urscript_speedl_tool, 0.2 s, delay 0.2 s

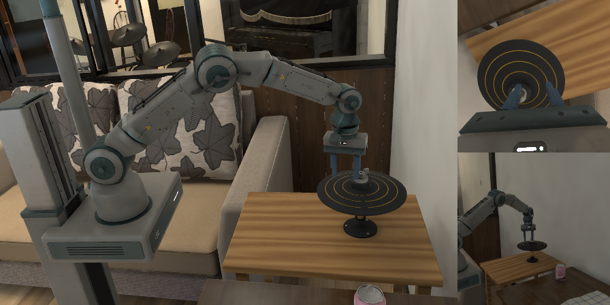R 265 579 1013, 1 100 0, -89 1 45, 50. Base. Camera 1519, -5 42 90, 99 12 0

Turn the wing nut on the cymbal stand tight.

speedl(in_tool([-0.113, -0.062, 0.002, -0.01, 0.00, 0.40]), a=5)
rq_move(139)
set_base([0.000, 0.000, 0.00])
